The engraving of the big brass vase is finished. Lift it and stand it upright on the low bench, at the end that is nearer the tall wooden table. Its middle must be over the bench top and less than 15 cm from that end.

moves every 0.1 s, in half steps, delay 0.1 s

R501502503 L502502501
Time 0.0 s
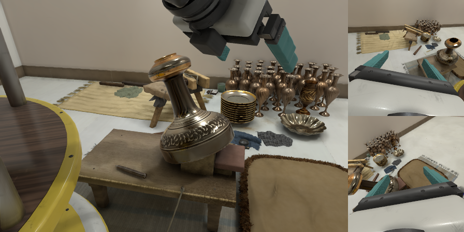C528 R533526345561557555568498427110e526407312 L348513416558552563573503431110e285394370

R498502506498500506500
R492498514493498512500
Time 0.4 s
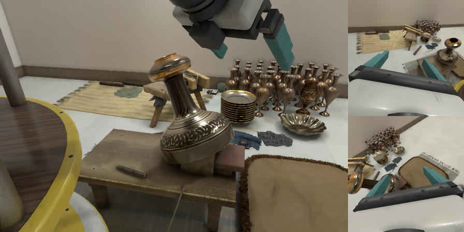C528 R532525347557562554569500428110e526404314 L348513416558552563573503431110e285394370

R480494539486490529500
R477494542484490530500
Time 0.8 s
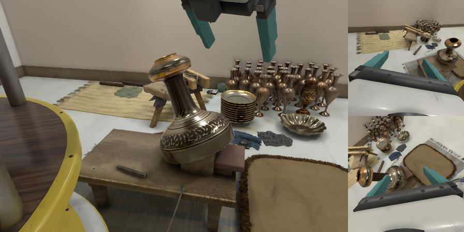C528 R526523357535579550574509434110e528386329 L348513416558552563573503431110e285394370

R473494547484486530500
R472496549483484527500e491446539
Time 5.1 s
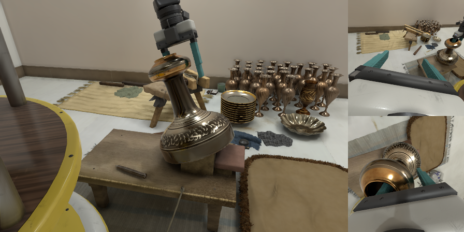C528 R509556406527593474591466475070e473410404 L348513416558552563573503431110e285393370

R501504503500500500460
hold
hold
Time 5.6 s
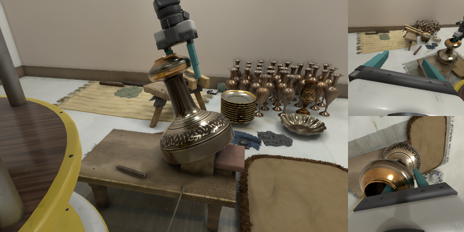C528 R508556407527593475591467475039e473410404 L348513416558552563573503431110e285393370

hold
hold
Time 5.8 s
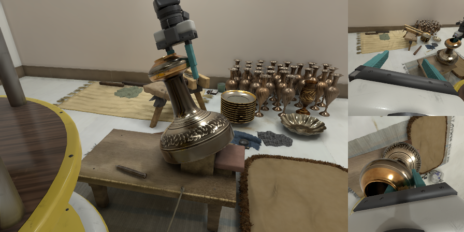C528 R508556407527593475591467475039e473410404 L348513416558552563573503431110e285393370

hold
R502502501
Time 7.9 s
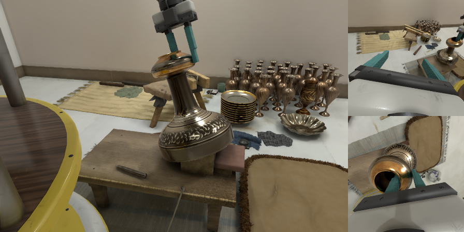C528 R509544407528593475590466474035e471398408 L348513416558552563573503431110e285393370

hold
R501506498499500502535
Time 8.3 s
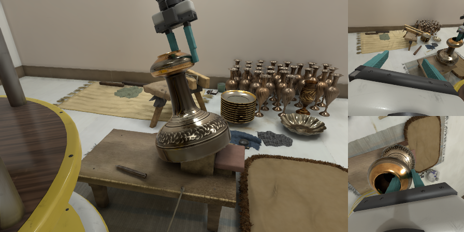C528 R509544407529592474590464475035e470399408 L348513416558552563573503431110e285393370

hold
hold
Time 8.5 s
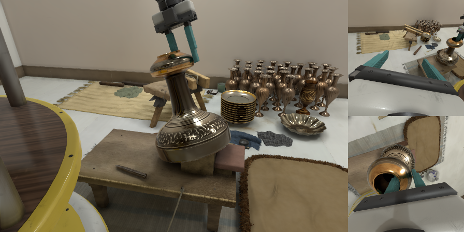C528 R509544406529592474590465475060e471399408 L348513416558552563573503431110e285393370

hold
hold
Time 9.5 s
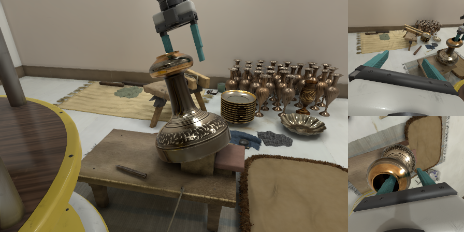C528 R509545407528593474591466475070e472399407 L348513416558552563573503431110e285393370

R500528500501502507500
R501538496503502510500
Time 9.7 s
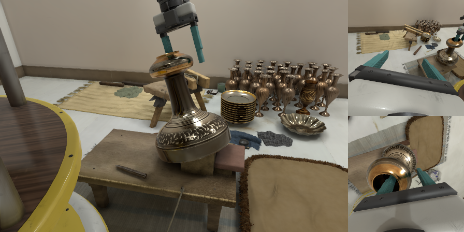C528 R509547407525593475591468474070e475401406 L348513416558552563573503431110e285393370

R501542496502500512500
R505538493501500507500
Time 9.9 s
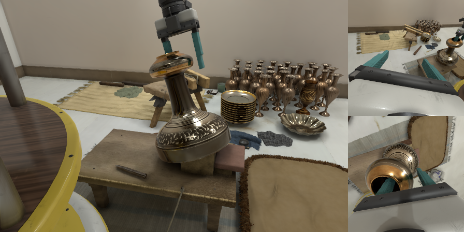C528 R509551406521595475593473474070e479404403 L348513416558552563573503431110e285393370

R506530496
R503518499
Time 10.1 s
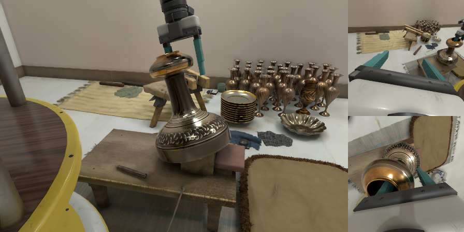C528 R509554405520595476593473474070e480406402 L348513416558552563573503431110e285393370

R502508501
hold
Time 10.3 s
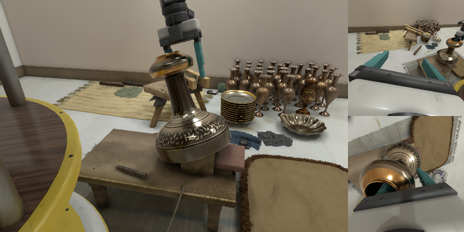C528 R509555405520595476593473474070e480408401 L348513416558552563573503431110e285393370

R501504503500500500460
R502504501500500500460
R502504501499500502460
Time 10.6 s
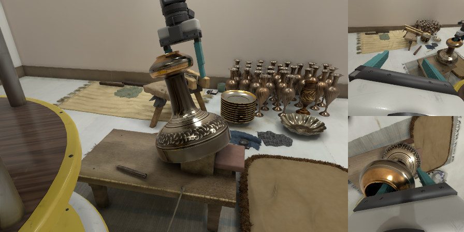C528 R509555405520595476593473474065e480408401 L348513416558552563573503431110e285393370

R501502503499500502460
R501502503500500500460
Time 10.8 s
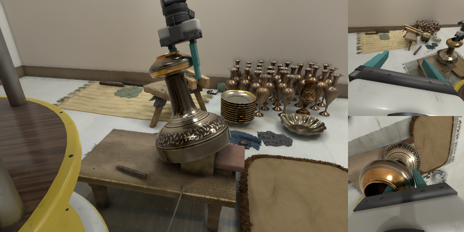C528 R509555405520595475593474474038e481408400 L348513416558552563573503431110e285393370

R501502503500500500490
R501502503500500500490
R501502503501502498490
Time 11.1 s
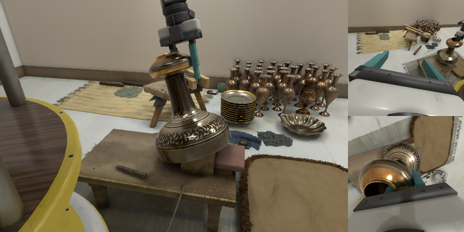C528 R509555405520595475593474474039e481408400 L348513416558552563573503431110e285393370

hold
R501502503500500500500
hold
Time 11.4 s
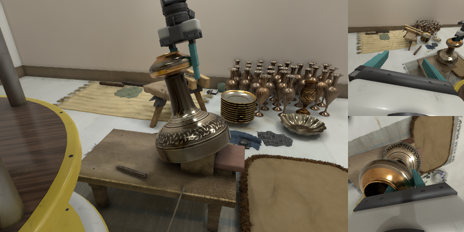C528 R509555405520595476593474473039e481408400 L348513416558552563573503431110e285393370

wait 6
R502494501
R502486501
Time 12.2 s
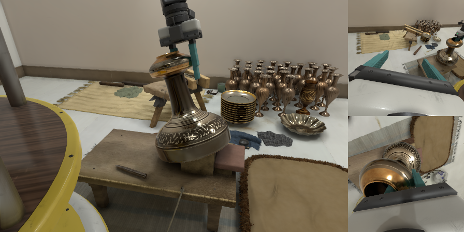C528 R509555405520595476593474474039e480408401 L348513416558552563573503431110e285393370

R503474503
R503464503
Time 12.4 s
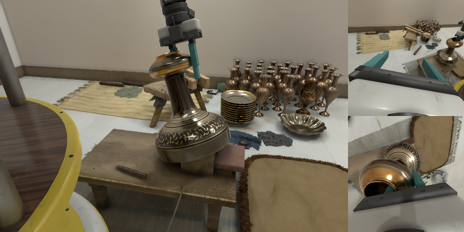C528 R509554405520595477593475473039e481405401 L348513416558552563573503431110e285393370

R501462503
R501456503
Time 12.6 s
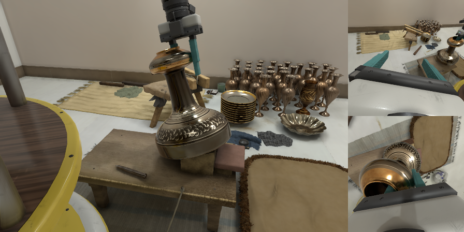C528 R509551405519595477593475473039e481403401 L348513416558552563573503431110e285393370

R499458502
R501466503
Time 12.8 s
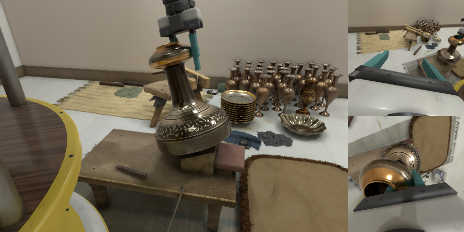C528 R509546405519595477593475473039e481397403 L348513416558552563573503431110e285393370

R499482502
hold
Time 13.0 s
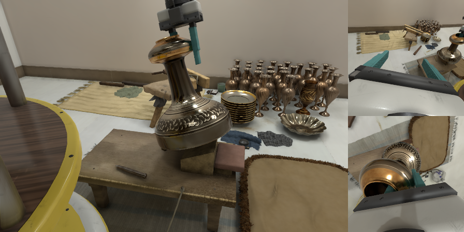C528 R509544405520595477593474474039e481395403 L348513416558552563573503431110e285393370

hold
hold
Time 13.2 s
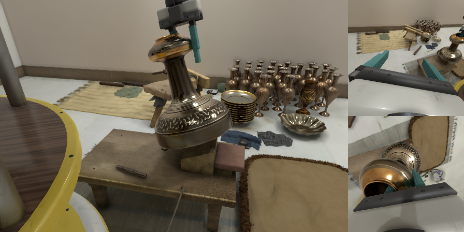C528 R509544405520595477593474474038e481395403 L348513416558552563573503431110e285393370

hold
hold
R502494501496500500500
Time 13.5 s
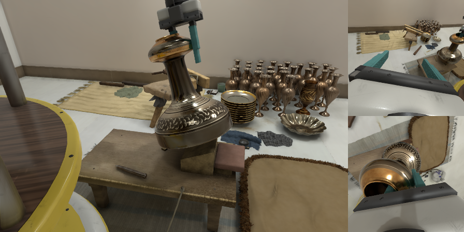C528 R509544405520595477593474473038e481395403 L348513416558552563573503431110e285393370

R502496501
hold
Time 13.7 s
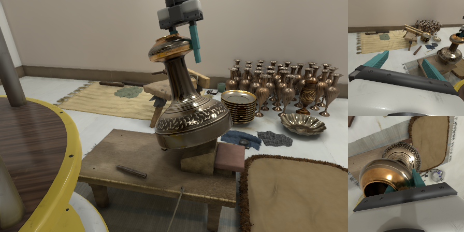C528 R510544405520595476593474474038e481396403 L348513416558552563573503431110e285393370

R499496504498500499500
hold
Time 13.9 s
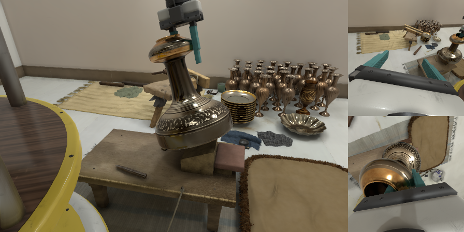C528 R509544405520595476593474473038e481396403 L348513416558552563573503431110e285393370

hold
R486484503
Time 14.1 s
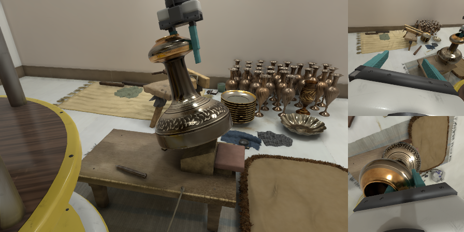C528 R509544405520595476593474473038e481396403 L348513416558552563573503431110e285393370

R469476507499500502500
R448474512503500508500e473464519
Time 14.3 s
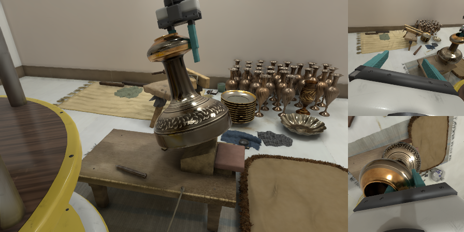C528 R506542406520595477593474473038e479393405 L348513416558552563573503431110e285393370

R433478512506502511500e474464517
R414484515510502513500e472468517
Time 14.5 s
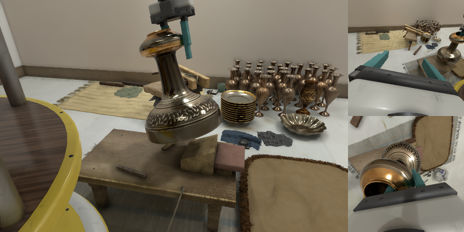C528 R499540407515597481594480472039e477389406 L348513416558552563573503431110e285393370

R403492517513502516500
R396504517515500521500
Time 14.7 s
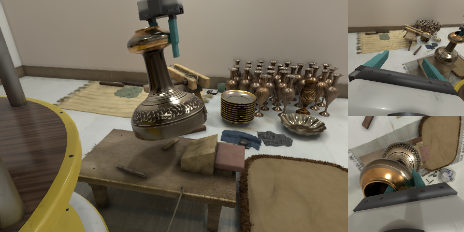C528 R488540409509599487594487470039e474386408 L348513416558552563573503431110e285393370

R401516516515502521500 L502502501
R407534517514502519500
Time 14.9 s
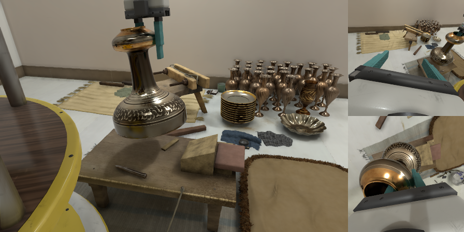C528 R478542411502600495595497469038e473387408 L348513416558552563573503431110e285393370

R416548516512500518500
R437562512508500512500
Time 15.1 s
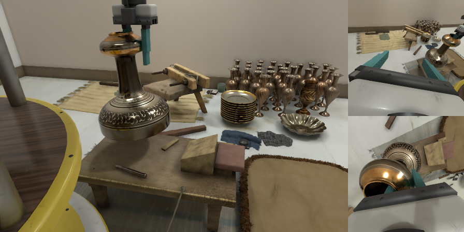C528 R468548412496600500595504468038e470393409 L348513416558552563573503431110e285393370

R458570507503500508500
R478566502
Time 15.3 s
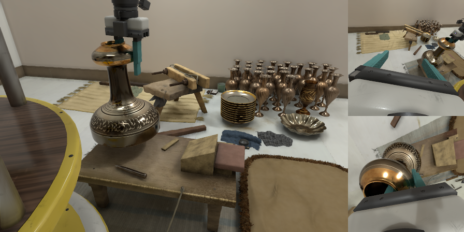C528 R463556413495600501595505468038e466401409 L348513416558552563573503431110e285393370

R490554503
R497538503
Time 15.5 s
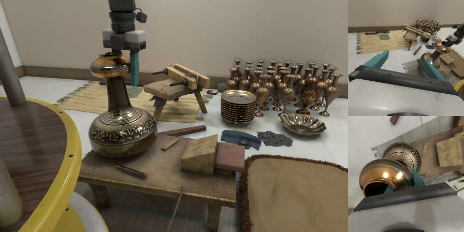C528 R462563413495600500595505469038e466408408 L348513416558552563573503431110e285393370

R499524502
R500514500
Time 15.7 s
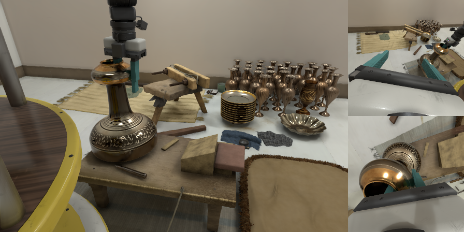C528 R462567413495600501595505469038e466412407 L348513416558552563573503431110e285393370

R502508501
hold
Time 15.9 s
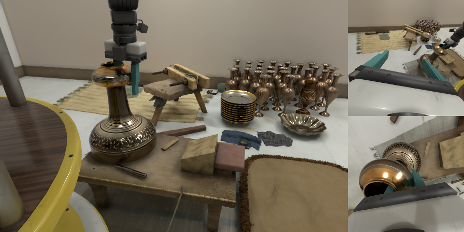C528 R462568413493600502595507469039e469413405 L348513416558552563573503431110e285393370

hold
R499500502
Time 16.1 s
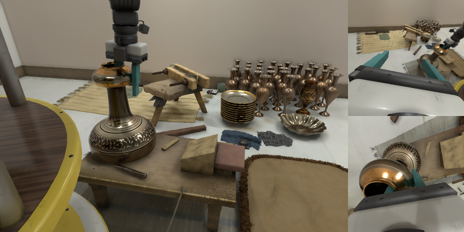C528 R462568413493600502595508469039e470413405 L348513416558552563573503431110e285393370

hold
R499510502503500499531
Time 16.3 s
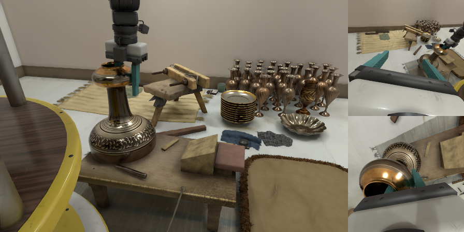C528 R462568413493600502595508469039e470413405 L348513416558552563573503431110e285393370

hold
hold
